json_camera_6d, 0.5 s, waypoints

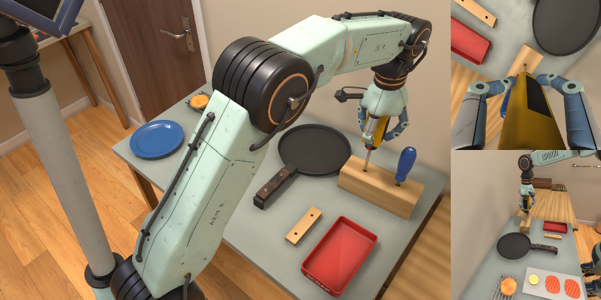R 353 -36 785, 12 69 71, 63 -61 48, 39, tips 0 -25 145, 26 14 145, -25 13 146. Base. Camera 768, -12 -70 -70
{"arm": {"position": [0.353, -0.036, 0.785], "rotation": [-0.768, -0.388, 0.509, 0.629, -0.610, 0.482], "gripper": 0.039, "thumb": [0.000, -0.025, 0.145], "index": [0.026, 0.014, 0.145], "middle": [-0.025, 0.013, 0.146]}, "base": [0.000, 0.000, 0.000]}

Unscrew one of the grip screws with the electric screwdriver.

{"arm": {"position": [0.261, -0.044, 0.767], "rotation": [-0.705, -0.445, 0.552, 0.697, -0.575, 0.428], "gripper": 0.024, "thumb": [0.000, 0.003, 0.129], "index": [-0.012, -0.007, 0.119], "middle": [0.014, -0.006, 0.120]}, "base": [0.000, 0.000, 0.000]}
